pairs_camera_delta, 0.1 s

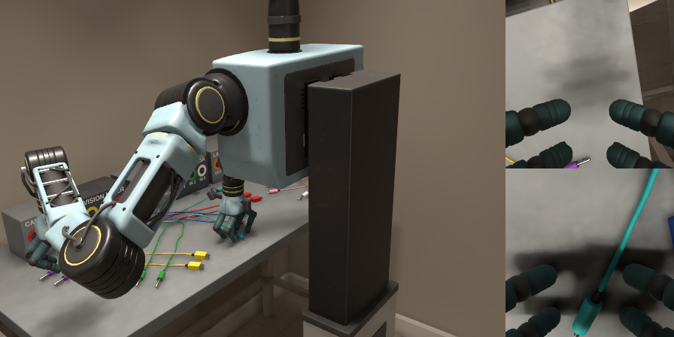R -48 193 1389, 4 94 33, 56 -30 78, 45, tips 19 -30 114, 19 31 115, -19 31 115, -19 -31 115. L -375 202 991, 4 94 33, -82 23 -53, 24, tips 19 20 109, 19 -20 109, -19 -20 109, -19 20 109. Base. Camera 641, -4 -94 -33

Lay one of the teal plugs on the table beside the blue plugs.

R: position x=+0 y=-8 z=-3 grip=-1 thumb thumb_x=+0 thumb_y=-1 thumb_z=+0 index index_x=+0 index_y=+0 index_z=-1 middle middle_x=+0 middle_y=+0 middle_z=+0 ring ring_x=+0 ring_y=+0 ring_z=-1 | L: position x=+0 y=+0 z=+0 grip=-1 thumb thumb_x=+0 thumb_y=+0 thumb_z=+0 index index_x=+0 index_y=+0 index_z=+0 middle middle_x=+0 middle_y=+0 middle_z=+0 ring ring_x=+0 ring_y=+0 ring_z=+0 | base forward=+0 left=+0 turn_left=+0.0
